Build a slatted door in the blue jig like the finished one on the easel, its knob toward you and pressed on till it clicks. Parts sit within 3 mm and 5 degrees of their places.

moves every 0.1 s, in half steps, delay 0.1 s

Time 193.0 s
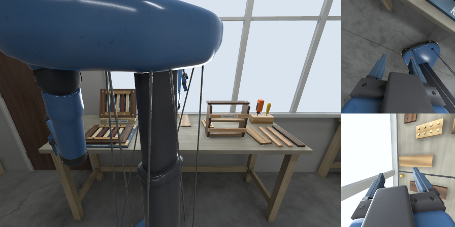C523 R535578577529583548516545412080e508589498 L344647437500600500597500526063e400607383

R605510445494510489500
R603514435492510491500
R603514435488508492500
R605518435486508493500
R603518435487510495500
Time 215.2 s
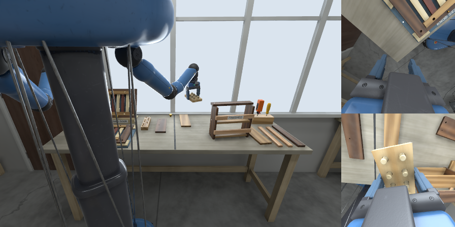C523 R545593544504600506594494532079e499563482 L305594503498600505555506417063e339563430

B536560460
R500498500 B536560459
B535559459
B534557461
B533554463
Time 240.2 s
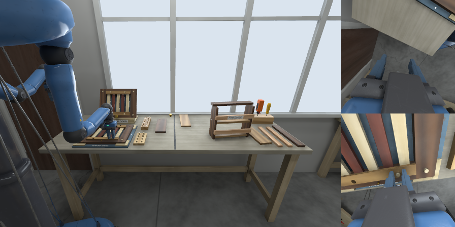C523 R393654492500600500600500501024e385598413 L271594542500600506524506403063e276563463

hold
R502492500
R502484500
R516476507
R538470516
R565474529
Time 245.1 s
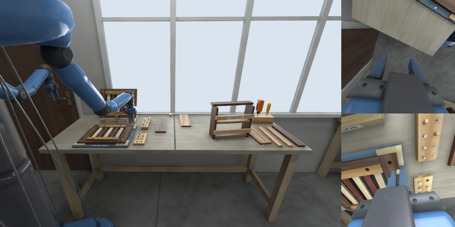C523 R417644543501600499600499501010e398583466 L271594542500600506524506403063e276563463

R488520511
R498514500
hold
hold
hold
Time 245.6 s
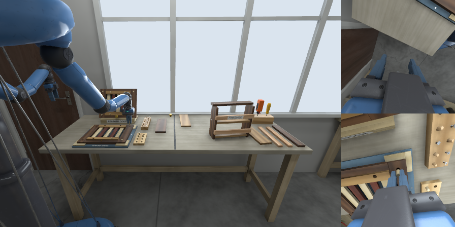C523 R413648546500600500600500501010e396581468 L271594542500600506524506403063e276563463

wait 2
R500502500
R500506500
R500510500
R500510500
R500510500
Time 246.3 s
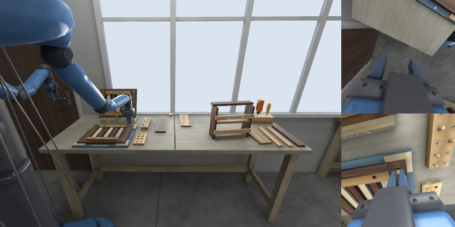C523 R413650547500600500600500501010e396581469 L271594542500600506524506403063e276563463

R500510500
R500510500
R500510498
R500512498
R500510502
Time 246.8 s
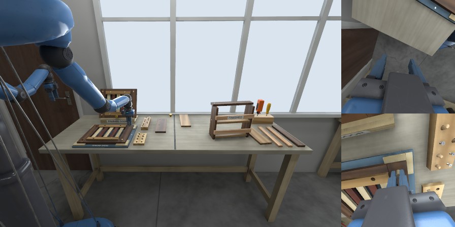C523 R413653546500600500600500501010e397581469 L271594542500600506524506403063e276563463

R500510502
R500508500
R500510500
hold
hold
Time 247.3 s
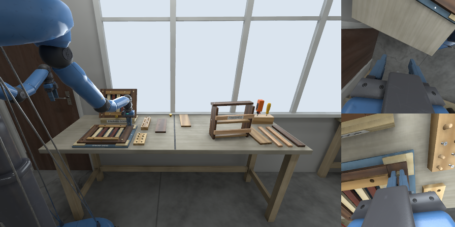C523 R413654546500600501600500501010e397580470 L270594541500600506524506403063e276563463

hold
hold
R500498500
hold
R500498500500500500514
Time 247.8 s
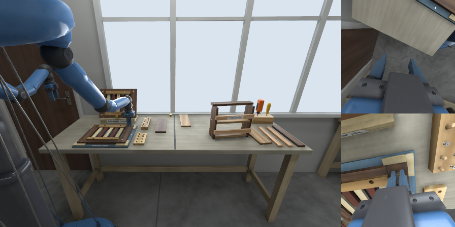C523 R413655546500600500600500501010e397580470 L271594542500600506524506403063e276563463

hold
hold
hold
hold
hold
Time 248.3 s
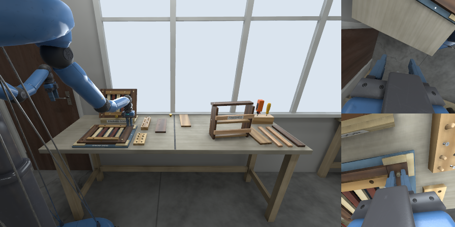C523 R413655547500600500600500501024e397580470 L271594542500600506524506403063e276563463

R500496500
R500490500
R505478493
R513464483
R528462467
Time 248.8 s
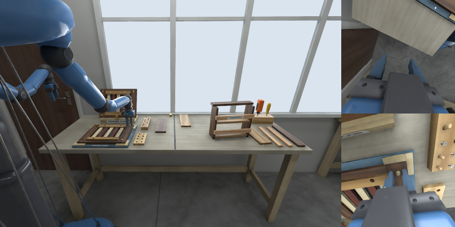C523 R413653546500600500600500501024e397581469 L271594542500600506524506403063e276563463

R546472445
R559482430
R567486422
R567490420
R562494425
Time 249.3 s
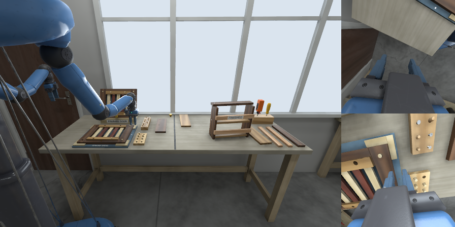C523 R426645531500600501600500501024e399588456 L271594542500600506524506403063e276563463

R552502436
R536512458
R521516475
R508516490
R502512500
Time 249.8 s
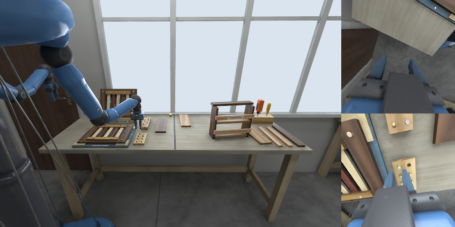C523 R438646518500600500600500501024e401592446 L271594542500600506524506403063e276563463

hold
R500500500
hold
hold
R500510500
R500522502
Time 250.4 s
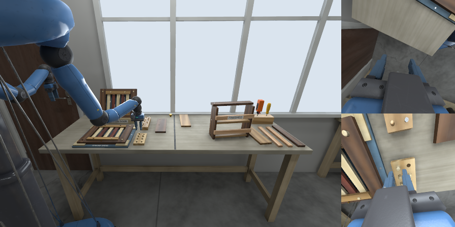C523 R439649517500600500600500501024e401592446 L271594542500600506524506403063e276563463

R502530502
R502532500
R500526500
R500516500
hold
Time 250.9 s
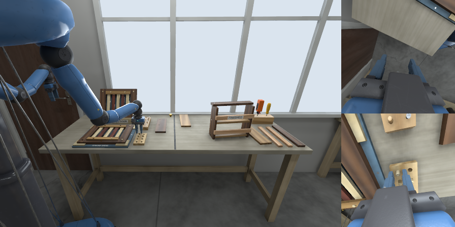C523 R439656517500600500600500501024e401591447 L271594542500600506524506403063e276563463

R500502498
hold
hold
R500498500500500500476
hold
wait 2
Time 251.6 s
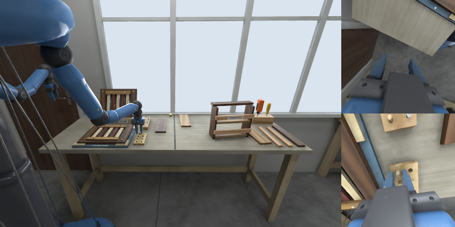C523 R439657517500600500600500501024e401591447 L271594542500600506524506403063e276563463

hold
hold
R500498500
R500490500
R498478500
R493458504
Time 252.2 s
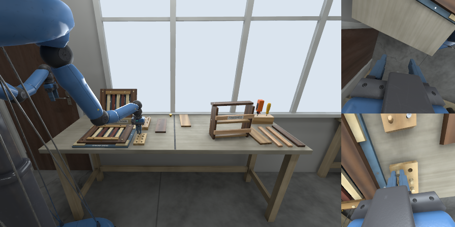C523 R439656517500600500600500501010e401591447 L271594542500600506524506403063e276563463

R484442510
R460446525
R435460540
R415476551
R404488557
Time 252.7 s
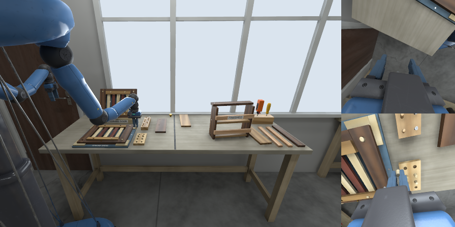C523 R430644522500600500600500501010e399591449 L271594542500600506524506403063e276563463

R403494562
R403494562
R404494559
R411498554
R433510539
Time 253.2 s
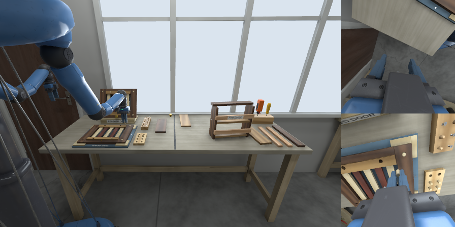C523 R404642538500600500600500501010e392587459 L271594542500600506524506403063e276563463

R456520526
R480520512
R495514503
R500508500
hold
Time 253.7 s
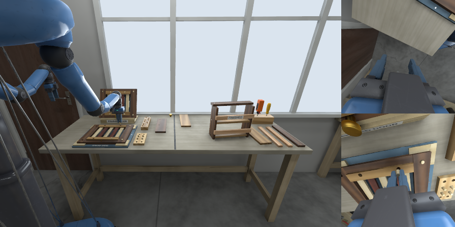C523 R393646545500600500600500501010e388584465 L271594542500600506524506403063e276563463

hold
hold
hold
R502502500
R502506500
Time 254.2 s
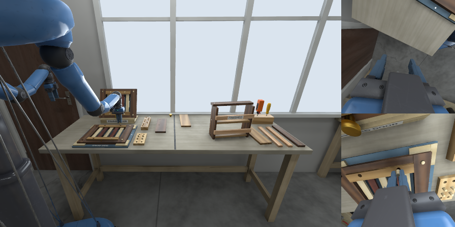C523 R393646545500600500600500501010e388584465 L271594542500600506524506403063e276563463

R502510502
R502510502
R500510500
R500510500
R500510500
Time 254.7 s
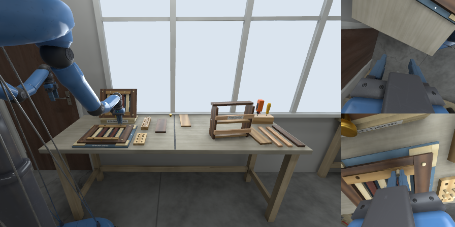C523 R393649545500600500600500501010e388584465 L271594542500600506524506403063e276563463

R500512500
R500516500
R500512502
R500510500
R500512500
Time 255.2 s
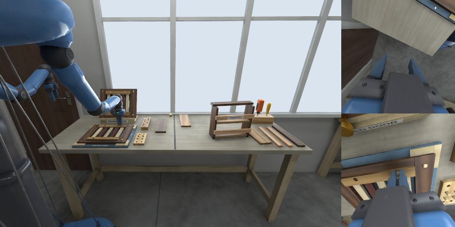C523 R393651545500600500600500501011e388584466 L271594542500600506524506403063e276563463

R500516500
hold
hold
hold
hold
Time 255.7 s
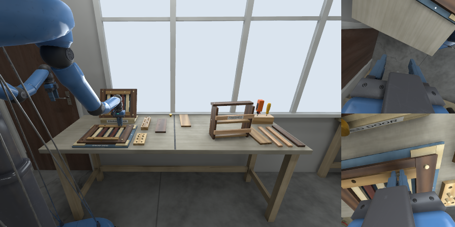C523 R393654545500600500600500501010e388584466 L271594542500600506524506403063e276563463

hold
hold
R500500500500500500513
hold
hold
hold
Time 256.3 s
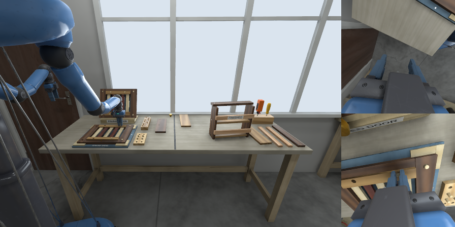C523 R393653545500600500600500501019e388584466 L271594542500600506524506403063e276563463

R500496500
R502488498
R509480492
R528472480
R552472464
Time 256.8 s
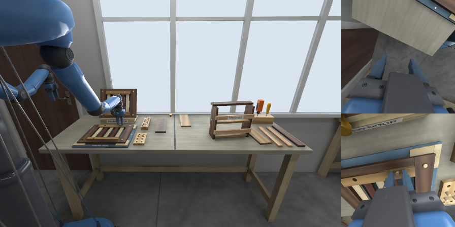C523 R394651544500600500600500501023e389584465 L271594542500600506524506403063e276563463

R577480447
R594488435
R601492429
R601492429
R601492429
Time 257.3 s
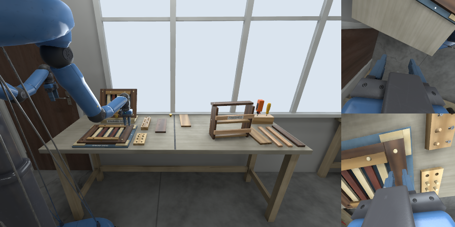C523 R415646530500600500600500501023e395590453 L271594542500600506524506403063e276563463

R600494432
R598496432
R589500438
R570508452
R545516470
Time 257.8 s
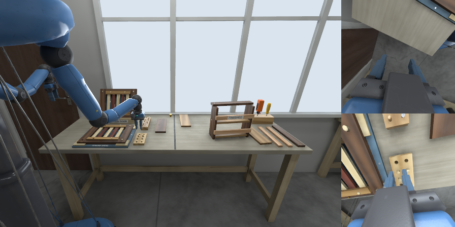C523 R442645512499600500600501501023e401592444 L271594542500600506524506403063e276563463

R519518486
R505514497
R500506500
hold
hold
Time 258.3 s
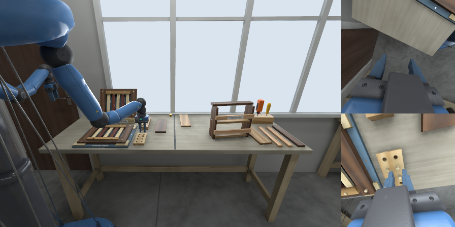C523 R448648508500600500600500501023e403592442 L271594542500600506524506403063e276563463

hold
R498510500
R498522500
R498532500
R500534500
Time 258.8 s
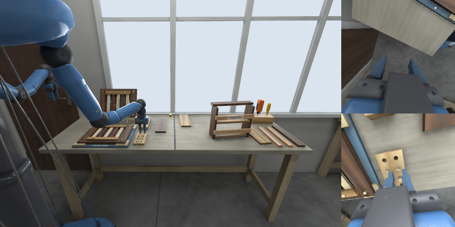C523 R448652508500600500600500501023e403593442 L271594542500600506524506403063e276563463

R500526500
R500514500
R500506500
hold
hold
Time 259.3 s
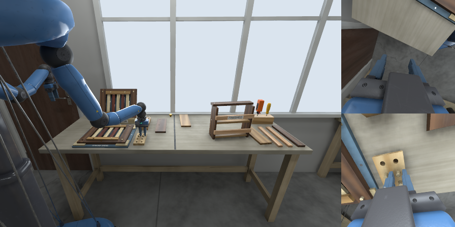C523 R448657508500600500600500501023e403592443 L271594542500600506524506403063e276563463

R500500500500500500477
hold
hold
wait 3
R500498498
R500490498
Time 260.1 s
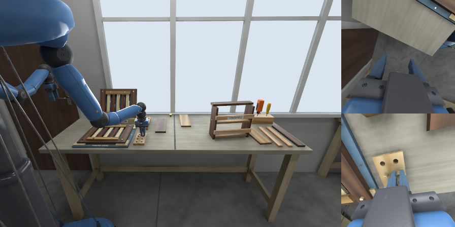C523 R448657508500600500600500501010e403592443 L271594542500600506524506403063e276563463

R498478498
R494458499
R483442497
R455446491
R425464485
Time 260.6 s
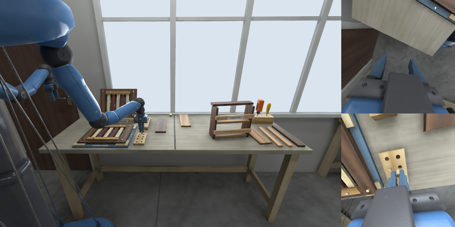C523 R445647508500600500600500501010e402593441 L271594542500600506524506403063e276563463

R403480484
R390490483
R385496480
R385498480
R388498481
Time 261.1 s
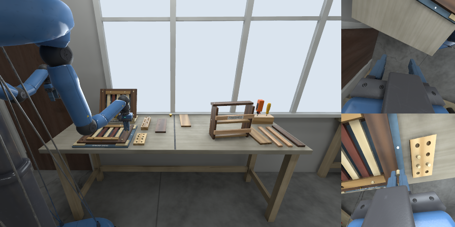C523 R417643503501600500600499501010e391597430 L270594542500600506524506403063e276563463

R388496481
R387496479
R387498479
R386498481
R386496481
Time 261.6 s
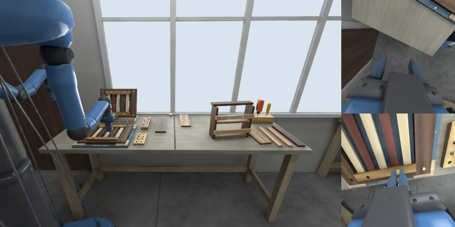C523 R387642497501600500600499501010e386598419 L271594542500600506524506403063e276563463

R390498481
R398504483
R422514488
R449522492
R475522497
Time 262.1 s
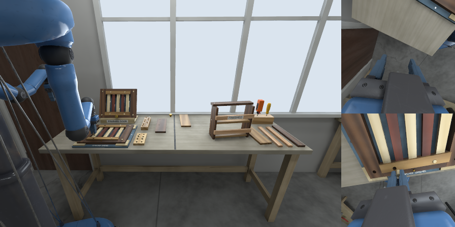C523 R361643492500600500600500501010e386598417 L271594542500600506524506403063e276563463

R492516500500500500500
R498508500
hold
R500500500
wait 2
R502502500
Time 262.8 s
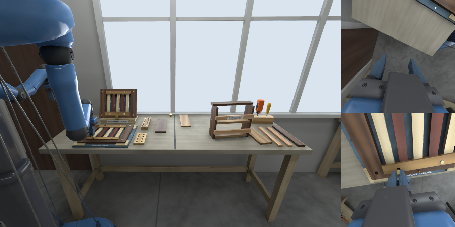C523 R359646492500600500600500501010e386598417 L271594542500600506524506403063e276563463

R502506502
R500510502
R500510500
R500510500
R500510500
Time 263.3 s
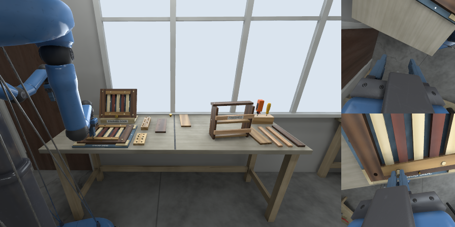C523 R359648492500600500600500501010e386598417 L271594542500600506524506403063e276563463

R500510500
R500512500
R500514500
R500512500
R500510500
